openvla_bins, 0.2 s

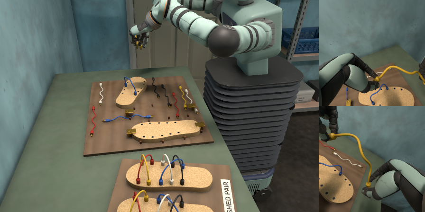R -85 -274 1208, -3 95 32, -100 -3 1, 8, tips 13 25 104, 13 54 105, 6 37 63. L -92 -254 1083, -14 51 85, 95 -18 26, 1, tips 8 -28 104, 14 -46 106, 6 -38 55. Base. Camera 632, 0 -83 -56

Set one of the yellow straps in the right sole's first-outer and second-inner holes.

128 128 128 128 128 128 12 128 130 128 128 126 128 128 128 128 128 128 128 128 128 128 0 128 128 128 128 128 128 128 128 128 128 128 128
